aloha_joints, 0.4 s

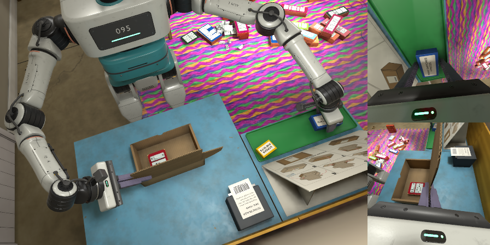R joints 79 27 -71 55 -63 84 -62, 575 -76 162, -13 69 -71, 99 2 -16, 3. L joints 88 50 -115 40 -92 67 79, 548 645 22, 3 37 -93, -99 10 0, 75. Torso joints 340. Base. Camera 811 48 917, -45 6 -89, 30 95 -9
[1.533, 0.869, -2.014, 0.693, -1.605, 1.161, 1.379, 0.58, 1.384, 0.474, -1.232, 0.959, -1.095, 1.470, -1.087, 0.02, 0.340, 0.000, 0.000, 0.000]

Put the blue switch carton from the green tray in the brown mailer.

[1.534, 0.870, -2.014, 0.695, -1.606, 1.161, 1.380, 0.54, 1.383, 0.473, -1.232, 0.958, -1.095, 1.469, -1.088, 0.04, 0.340, 0.000, 0.000, 0.000]
